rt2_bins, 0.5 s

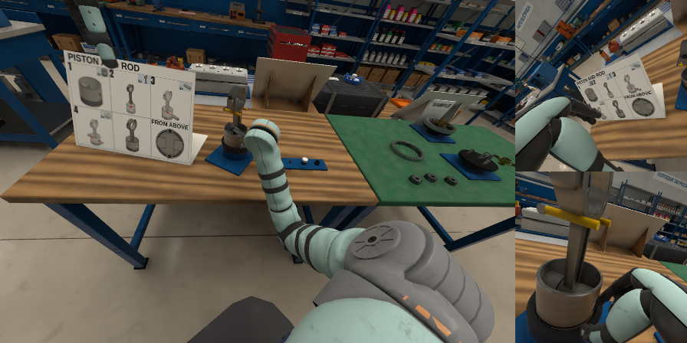R 554 -346 87, 52 14 -84, 44 -89 11, 18, tips 12 18 104, 13 60 105, 6 37 62. L 464 -58 397, 0 0 -100, -100 0 0, 81, tips 13 10 103, 18 -89 104, 3 -90 105. Base. Camera 159 -54 463, 50 -48 -72, -59 -80 11

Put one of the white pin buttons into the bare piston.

0 109 119 128 128 128 128 200 128 128 128 128 128 128 128 128 128 128 128 128 128 128 128 0 128 128 128 128 128 128 128 128 128 128 128 128
